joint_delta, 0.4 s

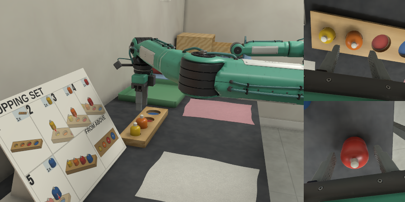R joints 107 101 -111 106 86 -87 6, 389 -630 37, -1 0 -100, 0 -100 0, 74. L joints 93 14 -90 68 92 -91 54, 702 41 114, 1 0 -100, 1 -100 0, 56. Torso joints 533. Base. Camera 387 1045 478, 25 -91 -32, -96 -28 3

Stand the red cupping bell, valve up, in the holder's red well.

R491499492499497518501500 L500500500500500499500500 B500500500
